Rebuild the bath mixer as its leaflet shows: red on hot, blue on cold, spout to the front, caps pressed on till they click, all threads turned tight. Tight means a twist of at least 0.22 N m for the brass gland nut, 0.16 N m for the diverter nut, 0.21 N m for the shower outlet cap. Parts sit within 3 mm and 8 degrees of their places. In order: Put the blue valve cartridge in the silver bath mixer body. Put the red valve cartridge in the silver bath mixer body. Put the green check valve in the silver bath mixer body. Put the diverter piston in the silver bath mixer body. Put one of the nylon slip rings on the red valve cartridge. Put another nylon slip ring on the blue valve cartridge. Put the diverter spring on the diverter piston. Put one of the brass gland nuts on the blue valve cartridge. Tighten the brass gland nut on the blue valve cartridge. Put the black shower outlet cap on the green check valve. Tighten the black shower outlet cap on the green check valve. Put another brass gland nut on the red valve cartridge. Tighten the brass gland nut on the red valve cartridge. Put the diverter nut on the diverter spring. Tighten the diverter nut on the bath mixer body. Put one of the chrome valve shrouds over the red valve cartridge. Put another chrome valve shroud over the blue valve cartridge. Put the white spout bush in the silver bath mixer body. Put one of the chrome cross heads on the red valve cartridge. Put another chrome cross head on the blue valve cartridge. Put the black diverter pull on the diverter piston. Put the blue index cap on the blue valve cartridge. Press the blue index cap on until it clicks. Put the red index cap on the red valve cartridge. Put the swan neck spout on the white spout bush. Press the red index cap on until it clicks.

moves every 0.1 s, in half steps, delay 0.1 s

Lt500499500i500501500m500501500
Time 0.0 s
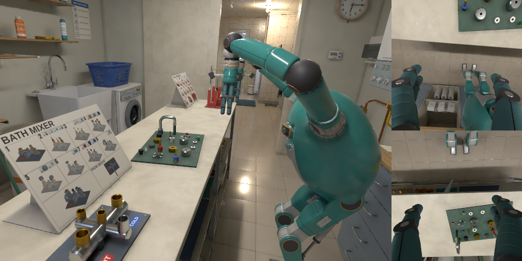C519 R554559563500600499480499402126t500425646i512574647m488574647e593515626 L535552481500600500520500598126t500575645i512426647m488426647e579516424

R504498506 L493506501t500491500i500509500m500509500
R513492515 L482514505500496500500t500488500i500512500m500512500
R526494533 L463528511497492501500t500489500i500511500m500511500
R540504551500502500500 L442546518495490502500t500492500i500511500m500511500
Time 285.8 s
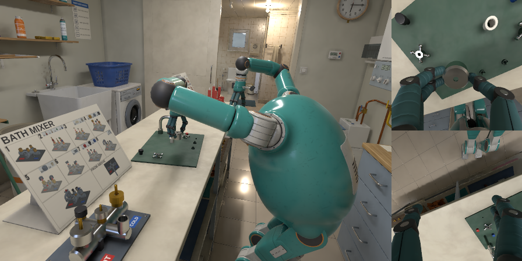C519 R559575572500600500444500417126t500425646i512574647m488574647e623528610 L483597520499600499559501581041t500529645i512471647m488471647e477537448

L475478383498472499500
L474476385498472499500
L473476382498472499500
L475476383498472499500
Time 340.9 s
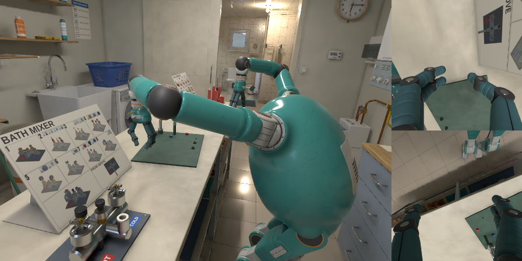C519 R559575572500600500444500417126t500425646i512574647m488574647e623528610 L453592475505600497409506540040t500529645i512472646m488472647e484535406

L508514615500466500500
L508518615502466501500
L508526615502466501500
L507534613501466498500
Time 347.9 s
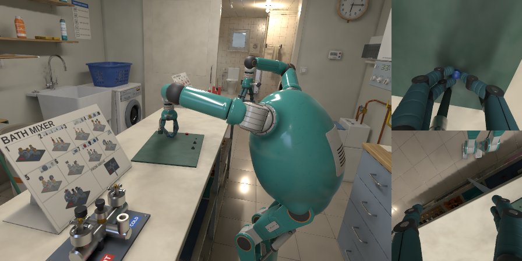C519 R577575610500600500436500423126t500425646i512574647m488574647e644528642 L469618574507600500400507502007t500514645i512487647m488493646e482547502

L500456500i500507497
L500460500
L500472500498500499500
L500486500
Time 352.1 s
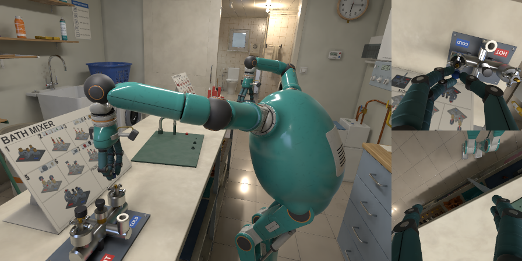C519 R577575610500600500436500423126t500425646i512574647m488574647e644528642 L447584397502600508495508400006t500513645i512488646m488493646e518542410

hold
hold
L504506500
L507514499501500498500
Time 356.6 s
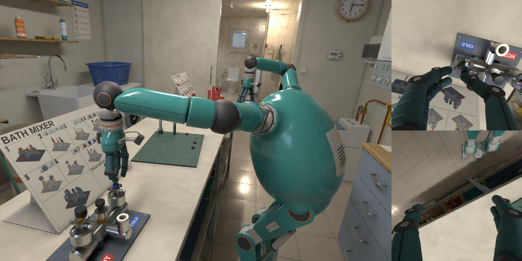C519 R578576611500600500436500423126t500425646i512574647m488574647e644528642 L449589402501600507495507400015t500516645i512483647m488484646e522543407

L499496497t500510503
L500496487
L500500469t500503501
L500512469t500494498
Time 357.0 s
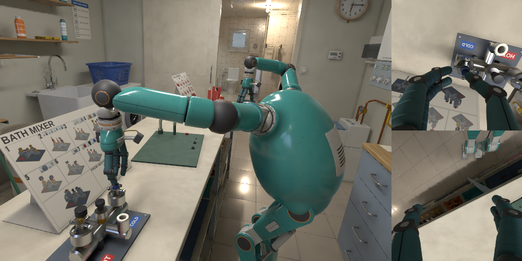C519 R577575610500600500436500423126t500425646i512574647m488574647e644528642 L449588401502600508495508400025t500525649i512483647m488484646e522543407

L499526484t500492497
L499528497
Lt500497498e502508496
hold
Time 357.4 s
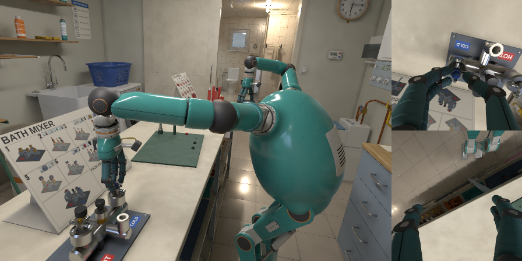C519 R577575610500600500436500423126t500425646i512574647m488574647e644528642 L449592397502600508495508400018t500519646i512483647m488484646e521543407

hold
L501502498
Lt500495500i500505500m500505500
L500500500
Lt500495500i500505500m500505500
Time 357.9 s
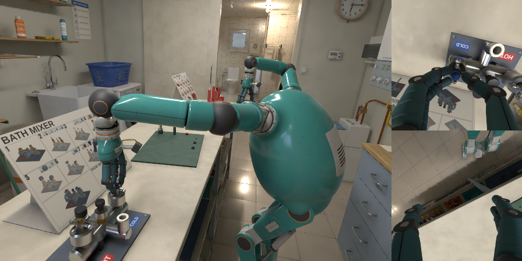C519 R577575610500600500436500423126t500425646i512574647m488574647e644528642 L449592397502600508495508400015t500517645i512484647m488485646e521544407

Lt500501500i500505500m500505500
Lt500501500i500500499m500505500
Lt500496499i500502499m500502499
Lt500490497i500505498m500503498
Lt500488495i500507497m500505497
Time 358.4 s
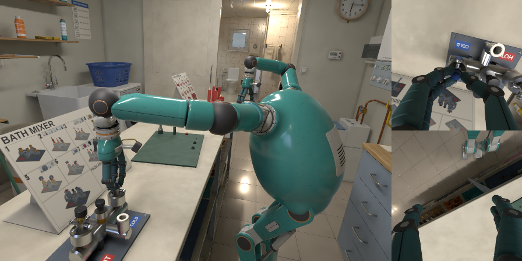C519 R577575611500600500436500423126t500425646i512574647m488574647e644528642 L449592398502600508495508400009t500515646i512487647m488490647e521544407

Lt500492497i500506498m500504498
Lt500492497i500507498m500505498
L499498502
L500494500m500506498
L500492500
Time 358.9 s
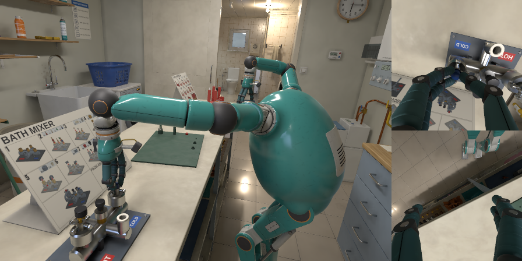C519 R577575610500600500436500423126t500425646i512574647m488574647e644528642 L449592397502600508495508400007t500513646i512488647m488489646e521544407

Lt500491496i500508497
Lt500490495i500509496m500507497
Lt500489495
hold
R496504500t500508500i500492500m500492500 Lt500495498i500505498m500503499
R484512497t500512500i500488500m500488500 Lt500501500i500500501m500500501
R464522491t500511500i500489500m500489500 Lt500502500i500498500m500498500
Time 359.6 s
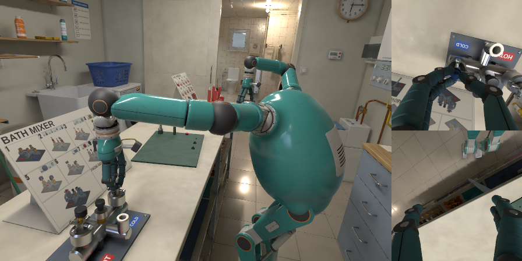C519 R577576610500600500436500423126t500427646i512572647m488572647e643528642 L449592397502600508495508400007t500513645i512488647m488490646e521544407

R441536484499500502500t500508499i500490499m500490499 L500496500500502500500t500502500i500497500m500497500
R417544479497502501500t500507500i500489500m500489500 L500500500t500503499i500496499m500496499
R401548474496502503500t500506500i500489500m500489500 Lt500505500i500494500m500493500
R392546471t500506500i500488500m500488500e390504493 L500496500i500496500
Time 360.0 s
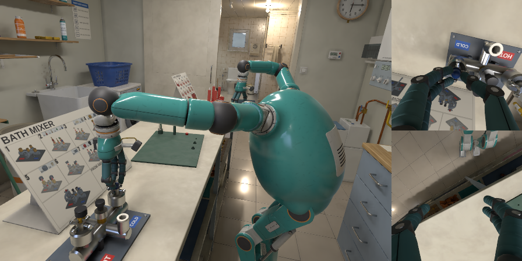C519 R565582607500600499436500423099t500440646i512556647m488556647e630528644 L449591397501600508494508400013t500516646i512485647m488487647e521544407

R388544469498500504500t500507500i500489500m500489500e387508485 L501482503
R385538470498500504500t500508500i500489500m500489500e393510478 L501472516498502499500
R385536470498502504500t500508500i500488500m500488500 L499468538497510501500
R384534469498502504500t500509500i500488500m500488500 L500470564496520503500
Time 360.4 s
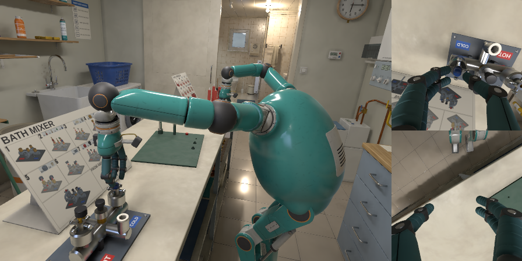C519 R541592601499600498436498424077t500448646i512543647m488543647e606530641 L449588399502600507494507400021t500520646i512481647m488481647e521543407

R384534469496500503500t500509500i500489500m500489500 L501476583495528502500e503502499
R384534469497500505500t500509500i500495500m500495500 L502490590495530502500e500502500
R386536469497502505500t500511500i500496500m500496500 L500508587495528502500e497502501
R392536471t500511500 L501518570496522500500e495502502
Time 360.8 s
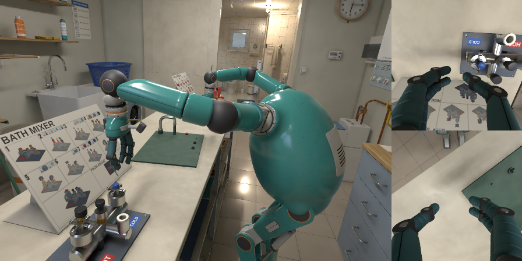C519 R516600594498600496435495424054t500459646i512530647m488530647e583536632 L450583415501600503475503403022t500520646i512481647m488481647e522543407

R403536475498500504500t500505499i500494499m500494499 L502518546497516501500
R425532481t500503500i500499500m500499500 L500512522
R453520488t500502500 L500504509
R474510494 L501500503
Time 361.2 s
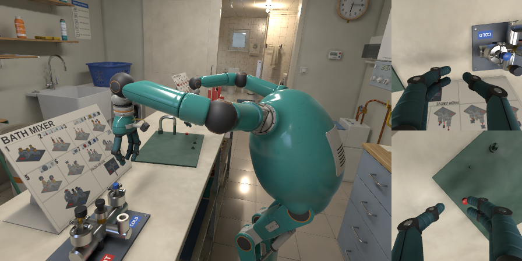C519 R496608589496600495435494424042t500468645i512527647m488527647e567543619 L450586425500600500464500407022t500520646i512481647m488481647e521543407

Rt500502500i500501500m500501500
R497502501499502502500
L500500500500502500500
hold
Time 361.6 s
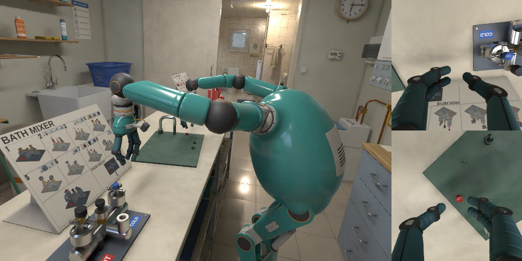C519 R492609588495600495434493425041t500470646i512528647m488528647e565545617 L450586426500600500464500407022t500520646i512481647m488481647e521543407

hold
R496508498t500505500i500495500m500495500
R493520496
R491536496500498500500t500505500i500495500m500495500
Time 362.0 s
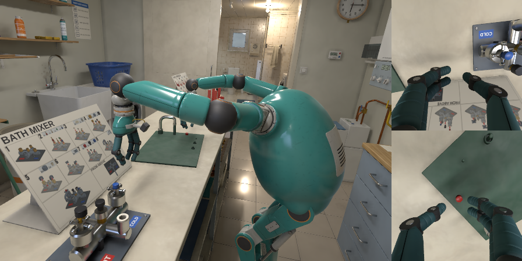C519 R492610588495600495434493425039t500472646i512527647m488527647e565545617 L450586426500600500463500407022t500520646i512481647m488481647e521543407

R493544496t500505500i500495500m500495500e490518493
R496540500t500505500i500495500m500495500
R498528499t500505500i500495500m500495500
R500514500t500505500i500495500m500495500
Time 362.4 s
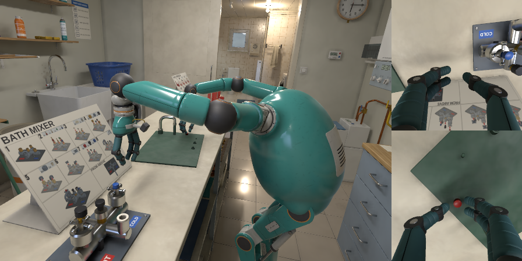C519 R491618587495600495435493424026t500478646i512521647m488521647e563549615 L450587426500600500463500407022t500520646i512481647m488481647e521543407

Rt500505500i500495500m500495500
R500502500t500505500i500495500m500495500
Rt500505500i500494500m500494500
Rt500505500i500494500m500494500
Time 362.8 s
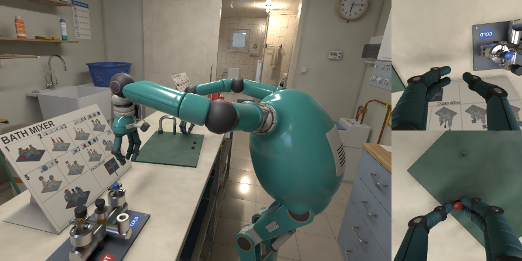C519 R491620587495600495435493424014t500484646i512515647m488515647e563550615 L450586426500600500463500407022t500520646i512481647m488481647e521543407

Rt500503500i500497500m500494500
Rt500502499i500498499m500498499
Rt500505498i500496498m500497498
R500494500t500508496i500493497m500495497
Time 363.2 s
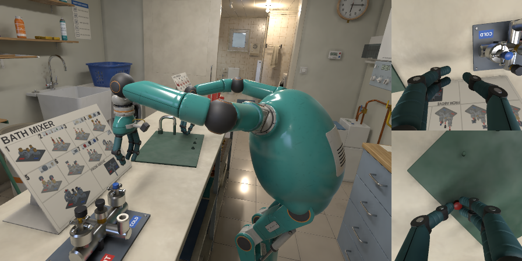C519 R491619587495600495435493424009t500486646i512512647m488511648e563550615 L450586426500600500463500407022t500520646i512481647m488481647e521543407

R500482500t500509496i500493497m500494497
R500466500t500509496i500493497
R500456500m500494498
R500462500t500508497
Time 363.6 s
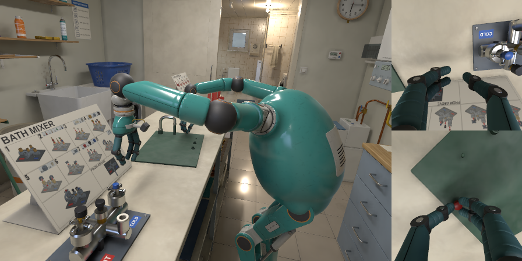C519 R491616587495600495435493424007t500488645i512512647m488511646e564548615 L450586426500600500463500407022t500520646i512481647m488481647e521543407

R500474500
R500486500
hold
hold
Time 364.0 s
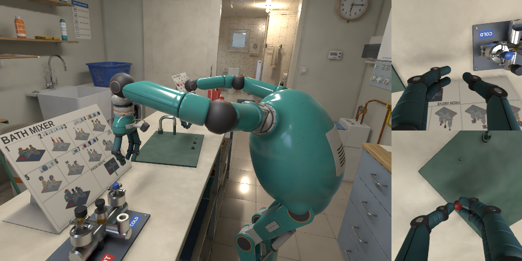C519 R491610587495600495435493424007t500487645i512511647m488511646e564545615 L450586426500600500463500407022t500520646i512481647m488481647e521543407

hold
R513492506 L501494512500504500500t500508500i500493500m500493500
R529482514500498500500 L501488530500512500500t500512500i500488500m500488500
R555466529500494500500e544470546 L503484557500526500500t500511500
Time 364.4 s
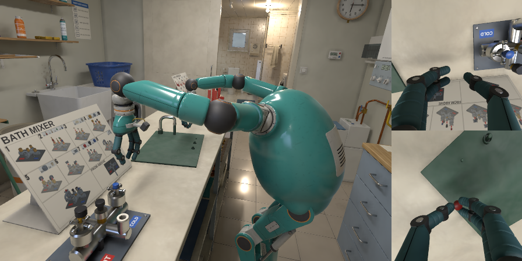C519 R492608588495600495435493424007t500487645i512511647m488511646e565545616 L450586427500600500461500408029t500524646i512478647m488478647e521543407

R578454541499492497500e568458560 L506486583500540500500
R594442549499490497500e583458567 L506490601498550499500
R604440551499490497500e593462564 L507494608498556499500
R601442549499490497500e593466555 L507498613500558500500
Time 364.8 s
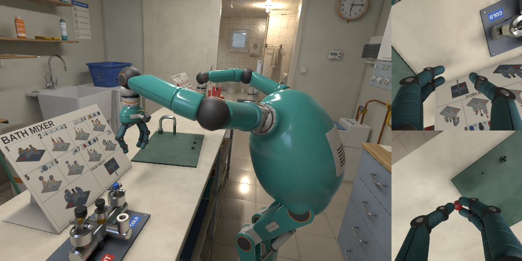C519 R510598597496600494440493420007t500488645i512511647m488511646e578537628 L451583446500600499435499424046t500532646i512469647m488469647e516542410

R592450545499490497500 L507500613500558500500
R565460532499492497500 L506498610501558498500
R541482520 L506502610499558497500
R518490509501498498500 L505502612500558500500
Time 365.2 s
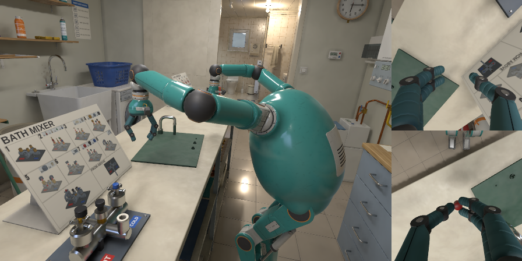C519 R527589605497600493445493417007t500487645i512511647m488511646e596532638 L453583470500600498409500460046t500532646i512469647m488469647e507539418

L505502612500558500500
L507500613501558498500
L508500611499558497500
L506500610498558499500
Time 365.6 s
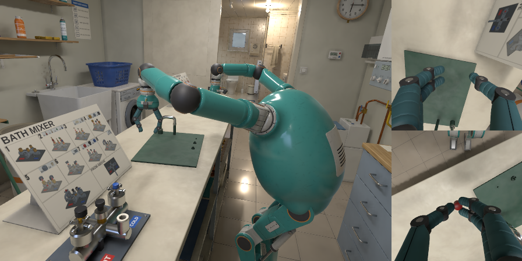C519 R528588605497600494445493417007t500488645i512511647m488511646e598532639 L455583494500600498400500502046t500532646i512469647m488469647e496537431

L505500612500558500500e461486583
L507500613501558498500e466486588
R500498500 L507498613501558498500e469488594
L508500611499558497500
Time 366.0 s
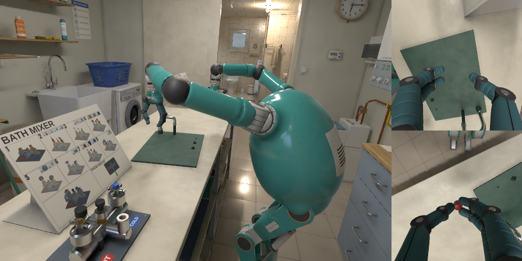C519 R528588605498600494445494417007t500487645i512511647m488511646e598532639 L456583518500600496411502545046t500532646i512469647m488469647e487534450

L508502611499558497500
L507500613501558498500
L505500612500558500500
L506500610500558500500
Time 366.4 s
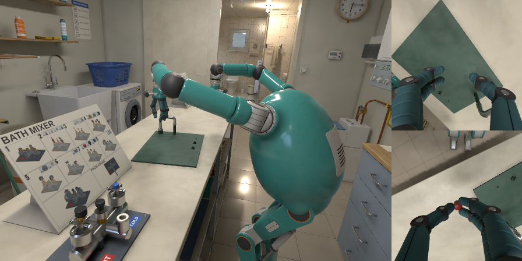C519 R528588605498600494445494417007t500488645i512511647m488511646e598532639 L458583543500600496438504578046t500532646i512469647m488469647e482534472

L508502611499558497500
L507504613499558497500
L508508611501556498500
L508514602501552498500
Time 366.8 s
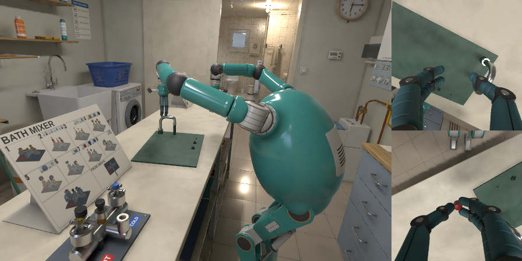C519 R528588605498600494445494417007t500488645i512511647m488511646e598532639 L460584567500600494477506597046t500532646i512469647m488469647e484536497

L505518589500546500500
L503518566500532500500
L501516538500520500500
L499510515
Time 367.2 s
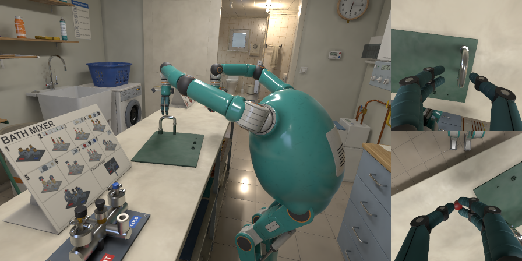C519 R528588606498600494445494417007t500488645i512511647m488511646e598532639 L461587584500600494506506600046t500532646i512469647m488469647e492540519

hold
hold
hold
L503506504502502501500t500495500i500506500m500505500
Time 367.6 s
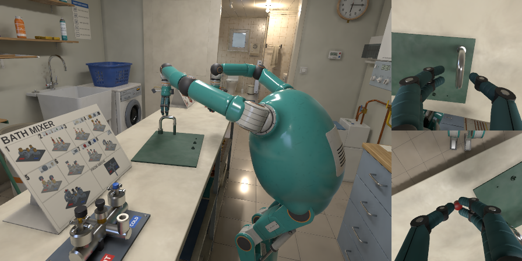C519 R528588605498600494445494417007t500488645i512511647m488511646e598532639 L461588585500600494508506599046t500532646i512469647m488469647e494541522

L506512505t500494500m500506500
L511524505500504500500t500494500i500506500m500506500
L511530505t500494500i500507500m500506500
L507528504500502500500t500494500i500507500m500506500
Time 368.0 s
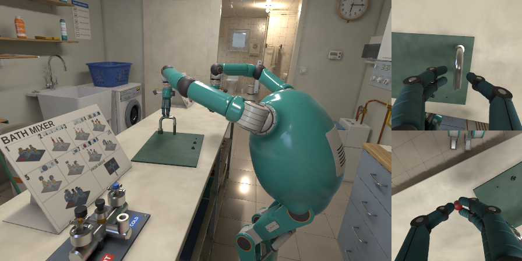C519 R528588605498600494445493417007t500488645i512511647m488511646e598532639 L463592586499600494510506599034t500526646i512475647m488475647e493542521

L501520503t500494500i500507500m500506500
L499510502t500494500i500507500m500506500
Lt500494500i500507500m500506500
Lt500494500i500507500m500506500
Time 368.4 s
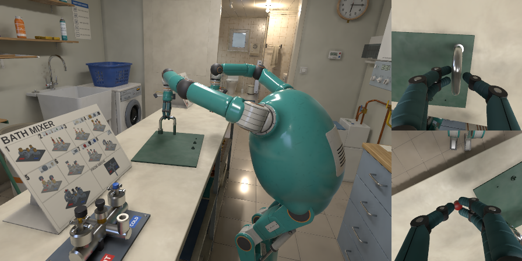C519 R528588605498600494445493417007t500488645i512511647m488511646e598532639 L463595586499600494511506599019t500519646i512483647m488482647e492544521

Lt500494500i500504499m500506500
Lt500498499m500502499
Lt500490496i500509496m500507497
Lt500482491i500516493m500513494
Lt500476488i500520491m500518492
L501492498
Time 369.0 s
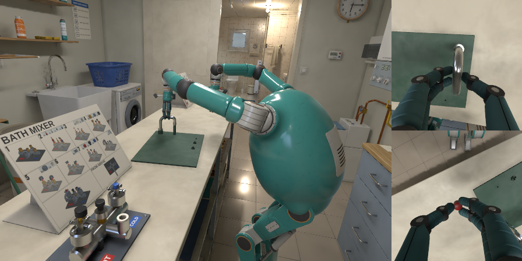C519 R528588605498600494445493417007t500488645i512511647m488511646e598532639 L463596586499600494511506599012t500515645i512486647m488486646e492544521

L503482499t500478489m500517493
L502474501
L499470502
L500464500
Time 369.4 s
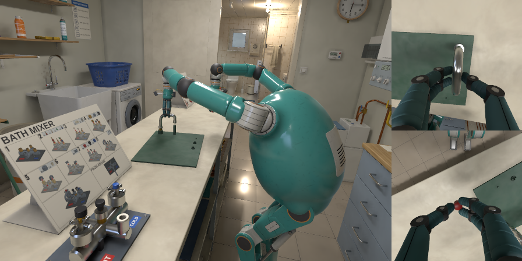C519 R528588605498600494445493417007t500488645i512511647m488511646e598532639 L463592586499600494511506599012t500515645i512487647m488486646e493543521

L501462498
L502466501
L500476500
L500486500
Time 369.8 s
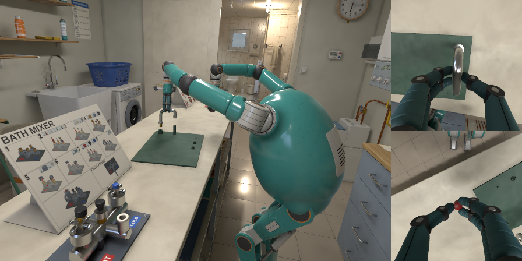C519 R528588605498600494445494417007t500488645i512511647m488511646e598532639 L463585586499600494511506599012t500515645i512487647m488486646e495540522

hold
hold
hold
R489494504500502500500 L510494494500504500500
R476484508498506499500 L522486486500510500500
